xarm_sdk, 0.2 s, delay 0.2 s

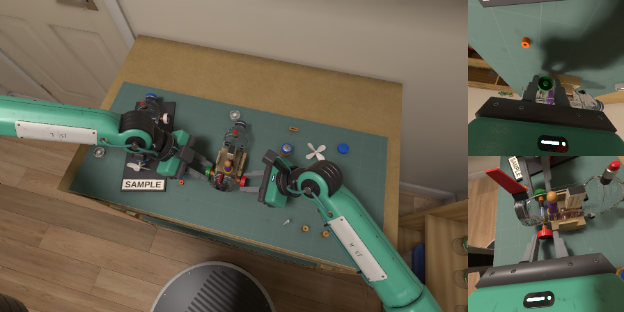R 472 157 44, -24 67 -70, 94 33 0, 29. L 434 266 48, 22 -60 -77, 94 34 1, 29. Base. Camera 306 61 700, 29 24 -93, 58 -82 -3
right.set_servo_cartesian([472.2, 156.7, 43.7, -179.9, -45.6, 109.5])
right.set_gripper_position(222)
left.set_servo_cartesian([434.4, 266.4, 48.1, 179.6, 39.5, 109.5])
left.set_gripper_position(225)
base.move(0.0, 0.0, 0.0)

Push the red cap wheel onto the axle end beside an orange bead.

right.set_servo_cartesian([468.1, 163.8, 44.5, -179.8, -46.0, 109.5])
right.set_gripper_position(0)
left.set_servo_cartesian([435.6, 259.6, 48.4, 179.8, 39.9, 109.1])
left.set_gripper_position(0)
base.move(0.1, 0.0, 0.0)
